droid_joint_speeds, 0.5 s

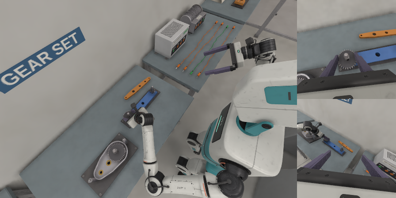R joints 96 97 -28 141 -67 82 31, 329 -272 363, 80 27 -54, 37 -92 8, 128. L joints 62 30 -54 97 -140 82 41, 637 128 79, 63 -12 -77, -19 -98 0, 65. Torso joints 330. Base. Camera 339 367 922, 25 -43 -87, -87 -49 -1

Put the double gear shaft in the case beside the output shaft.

[0.00, 0.00, 0.00, 0.00, 0.00, 0.00, 0.00, 0.00, 0.00, 0.01, 0.00, 0.01, -0.01, -0.01, 0.00, 0.80, 0.000, 0.000, 0.000, 0.000]
